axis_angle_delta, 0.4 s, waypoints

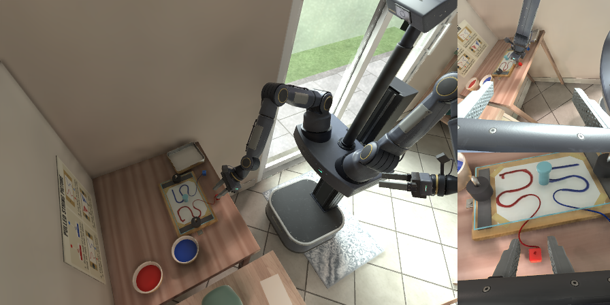R 693 -41 899, 70 -5 -71, -7 -100 0, 38. L 215 316 1213, 56 -71 -44, -80 -32 -51, 110. Base. Camera 896 501 1891, -27 -58 -77, -91 41 2

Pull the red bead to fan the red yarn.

right position: 0.3 0.0 -3.8; rotation: 0.42 -0.73 0.53 0.1
left position: 0.0 0.0 0.0; rotation: 0.14 -0.97 -0.17 0.1
base: 0.0 0.0 0.0
